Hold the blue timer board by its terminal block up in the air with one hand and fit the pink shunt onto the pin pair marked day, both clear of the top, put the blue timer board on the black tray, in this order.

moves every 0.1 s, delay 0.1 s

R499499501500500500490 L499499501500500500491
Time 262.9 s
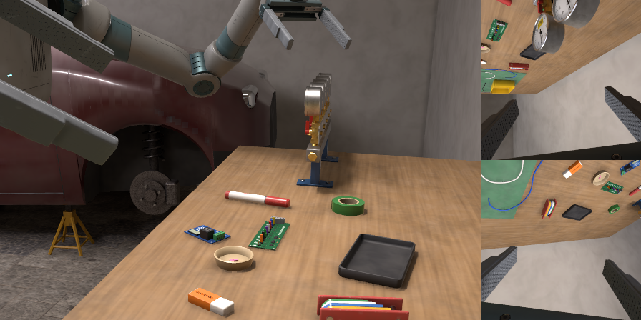C515 R471518370575552541481458589128e355535360 L542512536534551421592501540128e474538630

R500501507499499499500 L497501499501501499500
R503505515497496499491 L494505495503503498491
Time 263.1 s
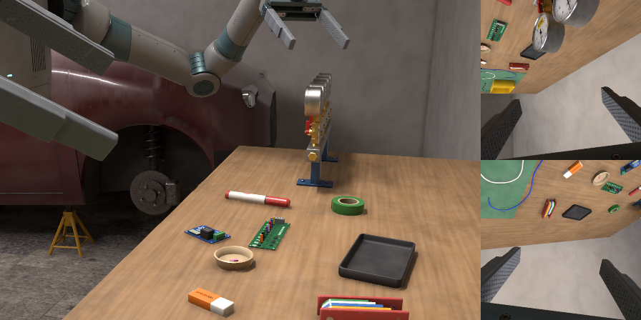C515 R471518370575552541481458589118e355535360 L542512536534551421592501540119e474538630

R507511529494492497500 L488510489507505496500
R512517543491488496490 L483515482510508495492
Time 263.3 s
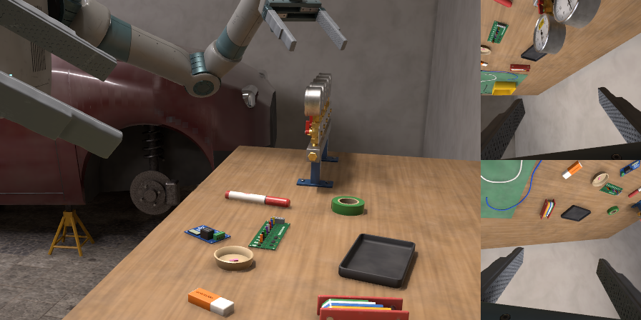C515 R471519372574552542479460589109e355535360 L541513535533552421592499538110e475538630

R514522552488486494500 L479518478513510494500
R515524557487484493491 L478519477514511493491
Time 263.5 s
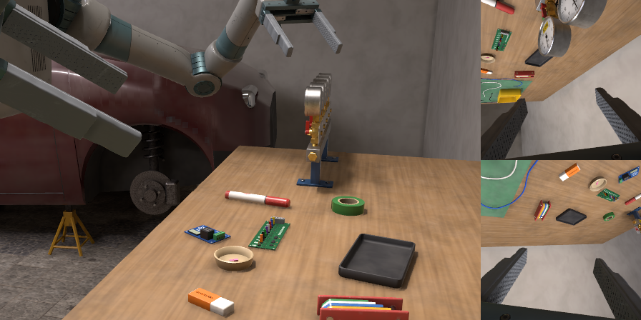C515 R474522379573553544472465589099e356536360 L538516532532555423594494534102e475538629

R515525558487483493500 L478520477514512493500
R515525558487482493490 L478520477514513493491
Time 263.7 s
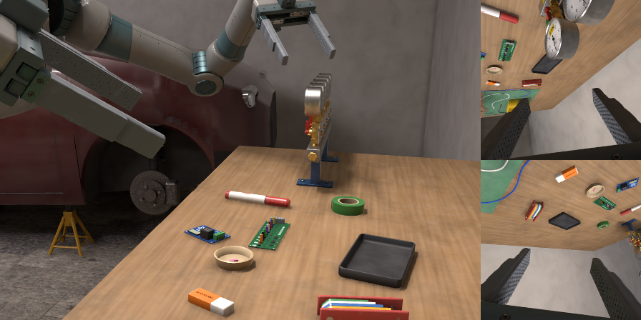C515 R476525386571554545465471589090e357536360 L536519529530559425595489529093e477537628

R515526557487482493500e515486492 L479520478514514494500
R514526556487482493500 L480518479514514494491
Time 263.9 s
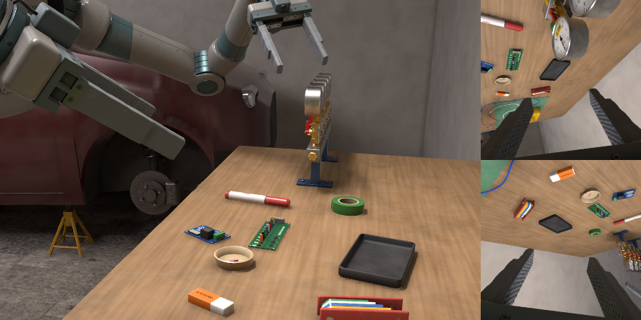C515 R479531397568555549453481586080e359535359 L531523524527565429596482519084e478536625

R514526555487482493500 L480518480513514494500
R513526553487482493500 L480518481513514494491
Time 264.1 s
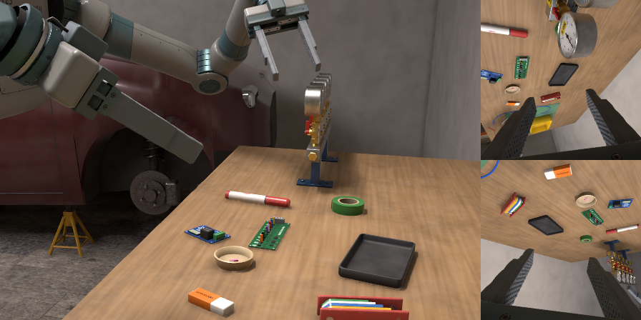C515 R482535406565556552444489582080e362533358 L528526520523569432597477510075e480535623

R512525550487482494500 L482517483512514495500
R510523546488482494500e535489495 L483516484512514495500
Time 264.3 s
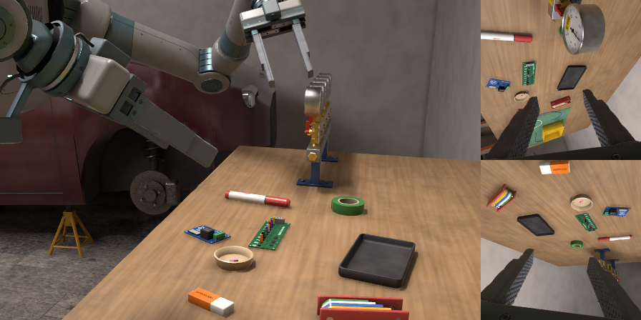C515 R485539415561558554436497576080e365529356 L525529517521573435596473501066e482534620

R510523543487483495500e542512503 L484515485511514496500
R510523543487482495500e548529511 L484516486512515496500
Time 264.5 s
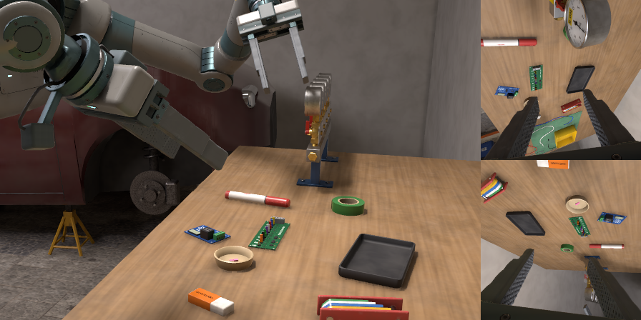C515 R487543422557560555428504570080e371525354 L523532514518577439595471491066e484533617

R510523543486481496500e553534515 L484515485512516496500
R510522542486480496500e555533518 L484515486512516496500
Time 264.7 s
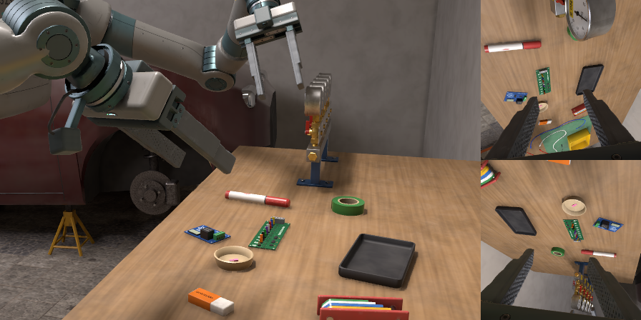C515 R489548429553563556422511562080e377529355 L520535512515581443593469481066e486532614

R509522540486480497500 L484515487511517497500
R508521537486479497500 L485514488511517497500
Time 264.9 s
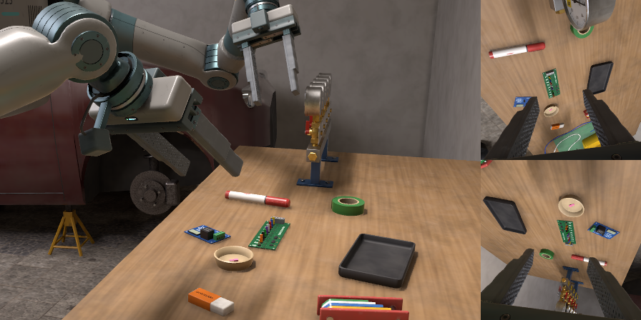C515 R491552435548567557416517551080e386534358 L518537509512584447590469470066e488531611

R506521534486479498500 L486514489510517497500
R505520531486479499500 L487514490510517498500
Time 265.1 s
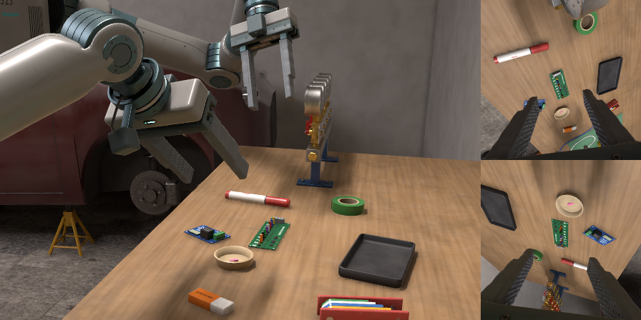C515 R492555441542571557411522539080e395539361 L515540507508587451586470460066e489529608

R504519529486479500500 L487513490510517498500e509486484
R504518526486479500500 L488512491510518499500e510481486
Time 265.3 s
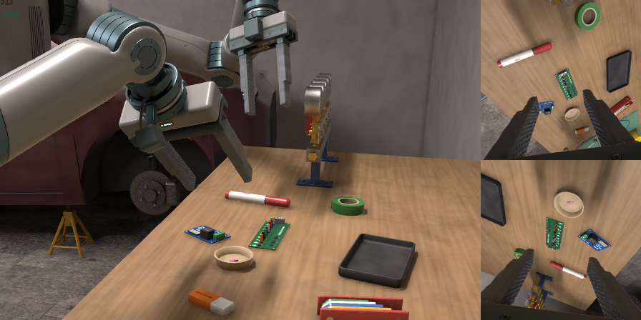C515 R493559446536575556407525527080e402542364 L513542505505590456582471450066e491528604

R503518523486479501500 L488512492510518499500e509483486
R502517521487479502500 L489512493509518499500e509484483
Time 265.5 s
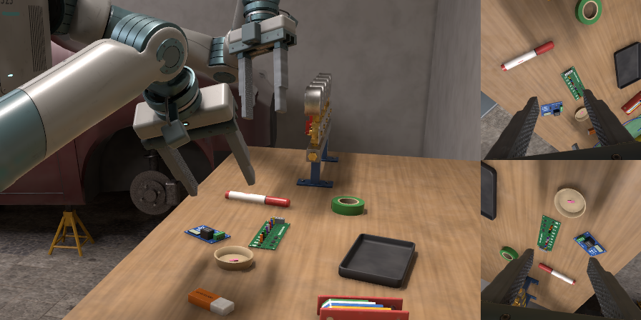C515 R494562450529579554404526513080e410543367 L512544504502592461576473441066e492525602

R502516519487479502500 L490511494509518499500e509481485
R501515517488478503500 L491511495509518500500e508481487
